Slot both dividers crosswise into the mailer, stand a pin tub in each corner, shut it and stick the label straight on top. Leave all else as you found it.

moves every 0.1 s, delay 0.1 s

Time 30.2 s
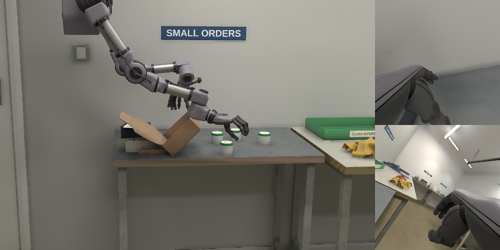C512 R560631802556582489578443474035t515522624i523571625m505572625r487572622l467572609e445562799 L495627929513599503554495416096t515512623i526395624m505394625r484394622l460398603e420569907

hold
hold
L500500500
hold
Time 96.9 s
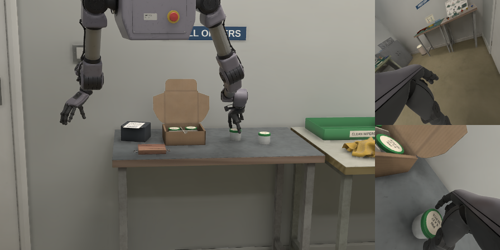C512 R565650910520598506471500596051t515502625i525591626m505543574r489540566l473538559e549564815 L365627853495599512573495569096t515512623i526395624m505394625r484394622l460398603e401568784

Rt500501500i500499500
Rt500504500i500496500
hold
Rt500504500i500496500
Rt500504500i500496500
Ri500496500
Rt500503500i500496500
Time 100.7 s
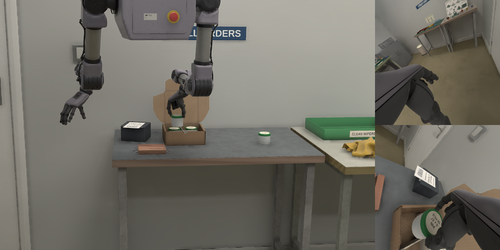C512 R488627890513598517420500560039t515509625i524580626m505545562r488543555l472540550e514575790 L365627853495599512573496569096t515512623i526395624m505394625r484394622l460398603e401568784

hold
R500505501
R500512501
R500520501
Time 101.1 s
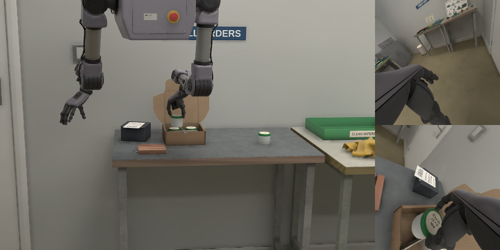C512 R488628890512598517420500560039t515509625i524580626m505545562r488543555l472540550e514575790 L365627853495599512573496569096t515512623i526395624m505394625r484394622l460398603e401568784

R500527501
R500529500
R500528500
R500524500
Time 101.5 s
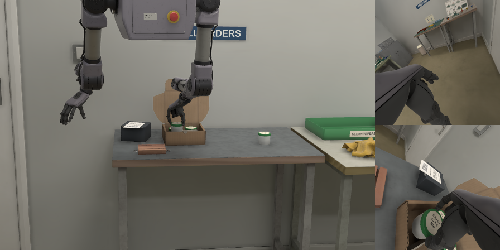C512 R488639890512598516420500560039t515509625i524580626m505545562r488543555l472540550e514575792 L365627853495599512573496569096t515512623i526395624m505394625r484394622l460398603e401568784

R500518501
R500510502
R499505504
R499502504
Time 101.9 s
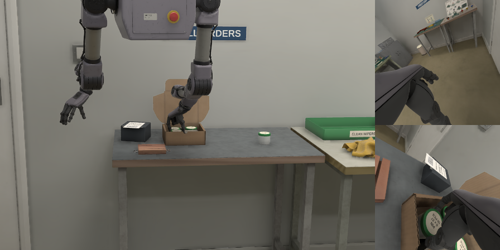C512 R488648890512598517420500560039t515509625i524580626m505545562r488543555l472540550e514574795 L365627853495599512573496569096t515512623i526395624m505394625r484394622l460398603e401568784

hold
R501500498
R501500497
hold
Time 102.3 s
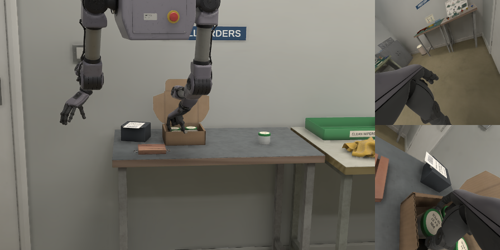C512 R488649891512598517420500560039t515509625i524580626m505545562r488543555l472540550e513574795 L365627853495599512573496569096t515512623i526395624m505394625r484394622l460398603e401568784

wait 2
R500500500t501508500i499493500
Rt501500500i500499500
Rt500499500i500501500
Rt500499500
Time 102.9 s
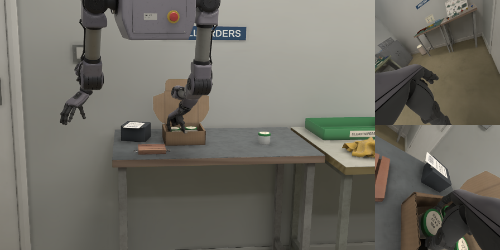C512 R488649891512598517420500560041t515508625i524581626m505545562r488543555l472540550e513574795 L365627853495599512573495569096t515512623i526395624m505394625r484394622l460398603e401568784

Rt500499500i500501500
Rt500499500i500501500
R500497500t500499500i500501500
R500491500
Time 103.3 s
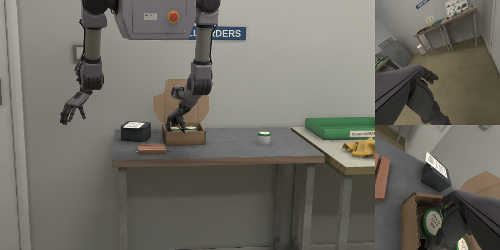C512 R488649891512598517420500560043t515506625i524583626m505545562r488543555l472540550e513574795 L365627853495599512573496569096t515512623i526395624m505394625r484394622l460398603e401568784

R500483499i500503500m500499504r500499503l500499503
R500473500t500501500m500499506r500499505l500499504
R505473501501500499500r500500507l500499504
R515479503503501499500m500500506r500499506l500499505
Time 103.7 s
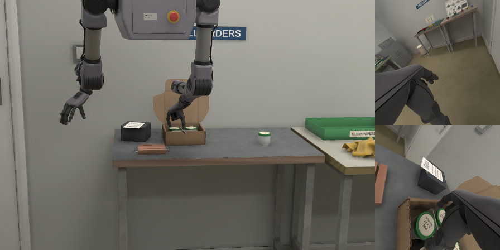C512 R488639891513598517420500560044t515506625i524585626m505544567r488542559l472539553e514575793 L365627853495599512573495569096t515512623i526395624m505394625r484394622l460398603e401568784

R529488503505503499500m500500506r500499505l500499504
R542494503506505498500r500498504l500499504
R550497503506505498500m500500503
R552499502506505499500
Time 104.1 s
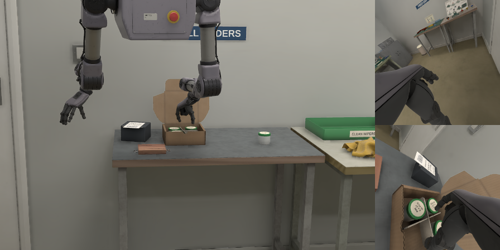C512 R503635892516596524424497564043t515507625i524586626m505544573r489540565l473538558e523575789 L365627853495599512573495569096t515512623i526395624m505394625r484394622l460398603e401568784

R553501500505506500500
R554502499503506500500l500500501
R554502499501506500500
R556502499500506501500
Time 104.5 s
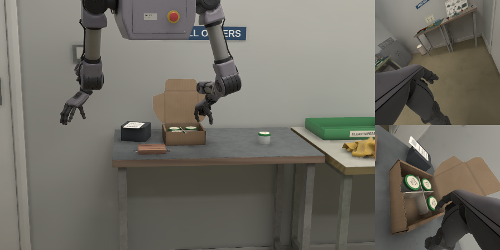C512 R527635893518594528429493570043t515507625i524586626m505544574r489540566l473538559e543571786 L365626853495599512573495569096t515512623i526395624m505394625r484394622l460398603e401568784

R554501499499507501500
R555501499497508501500
R553500500497509502500
R554500501497509502500
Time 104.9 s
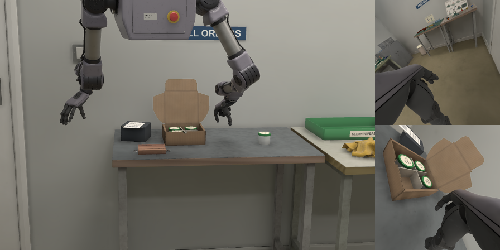C512 R551635892519595523438494578043t515507625i524586626m505544574r489540566l473538560e562563788 L365627853495599512573495569096t515512623i526395624m505394625r484394622l460398603e401568784

R555499501496510501500
R555498501496511501500
R555497502496512501500
R554496502497512501500
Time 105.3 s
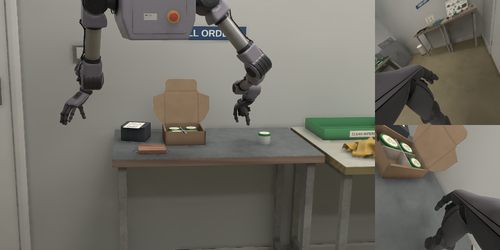C512 R575635892519597514451497587043t515507625i524586626m505544574r489540566l473538560e575553792 L365626853495599512573495569096t515512623i526395624m505394625r484394622l460398603e401568784

R551495502498512501500
R546495501498511501500
R535496500498509500500
R522497500499506500500
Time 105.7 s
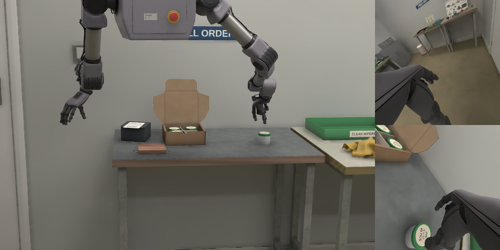C512 R597633893519598507467499594043t515507625i524586626m505544574r489540566l473538560e581546797 L365627853495599512573495569096t515512623i526395624m505394625r484394622l460398603e401568784

R511499500500503500500
R505499500500501499500
R501500500
hold
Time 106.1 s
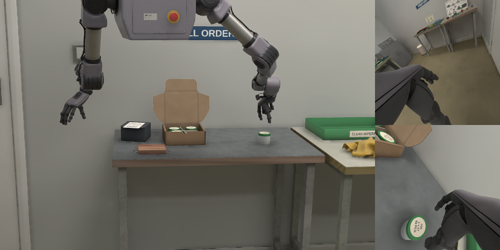C512 R601632893520598506471500596043t515507625i524586626m505544574r489540566l473538560e583544799 L365627853495599512573495569096t515512623i526395624m505394625r484394622l460398603e401568784

hold
R500505500t500495500i500505500
R500512500t500494500i500506500
R499521500
R499527500
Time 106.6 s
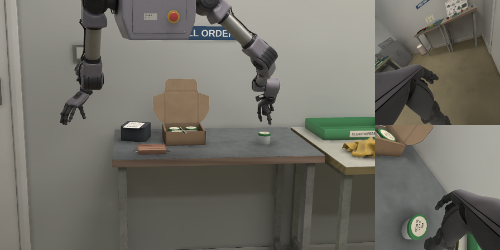C512 R601634893520598506471500596048t515504625i524589626m505544574r489540566l473538560e581546800 L365627853495599512573496569096t515512623i526395624m505394625r484394622l460398603e401568784

R499527500
R500524500
R501519500
R500513500
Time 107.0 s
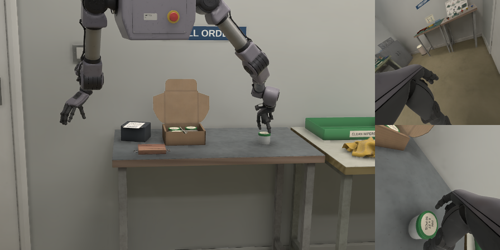C512 R601646893520598506471500596052t515501625i525591626m505544574r489540566l473538560e573552806 L365626853495599512573496569096t515512623i526395624m505394625r484394622l460398603e401568784

R500507500
hold
hold
hold
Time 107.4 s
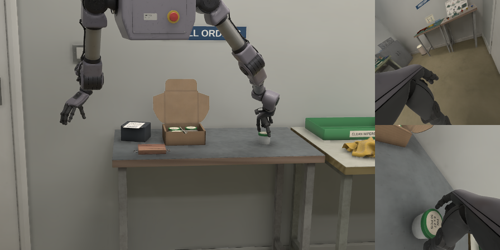C512 R601650893520598506471500596052t515501625i525591626m505544574r489540566l473538560e570554810 L365627853495599512573496569096t515512623i526395624m505394625r484394622l460398603e401568784

Rt501502500i500497500
Rt500504500i499496500
Ri499496500
Rt500504500i500496500
Rt500503500i499496500
Rt500503500i499496500
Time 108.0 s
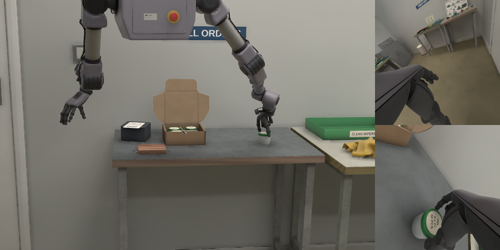C512 R601650893520598506471500596044t515506625i524586626m505544574r489540566l473538560e570554810 L365627853495599512573496569096t515512623i526395624m505394625r484394622l460398603e401568784

Rt500503500i500495500
Rt500503500i500495500
Ri499495500
Rt500501500i500498500
Rt500506500i499493499m500500499r500501498l500500498
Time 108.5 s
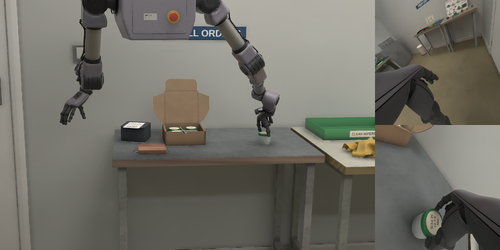C512 R601650893520598506471500596040t515507625i524581626m505544574r489540566l473538560e570554810 L365627853495599512573496569096t515512623i526395624m505394625r484394622l460398603e401568784

Rt501512499i499488498m500500497r500500497
Rt501514499i499487498l500500497
Rt501515499i499485498m500500497r500500497
R501497500m500500497r500500497l500500498
R500491500t502515499m500500497l500500498
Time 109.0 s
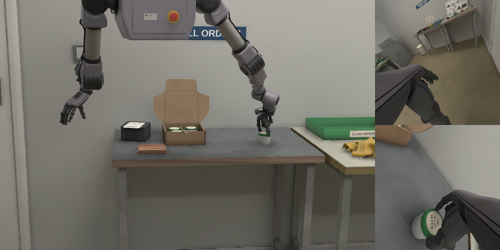C512 R601650893520598506471500596038t514509624i523580625m505544570r489540562l473538557e570554810 L365627853495599512573496569096t515512623i526395624m505394625r484394622l460398603e401568784

R498484501m500500497r500500497l500500498
R495480501499499501500
R485480502499497501500m500500497r500501497l500501498
R472487503499495502500
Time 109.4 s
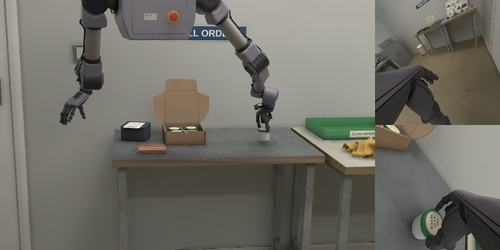C512 R599643893519598505470501595038t514509624i523580626m505544567r489540559l473538555e574552804 L365626853495599512573496569096t515512623i526395624m505394625r484394622l460398603e401568784

R459494505499493503500
R452494508499491503500m500501497r500501498l500501498
R448492511500489503500
R447490512501489503500
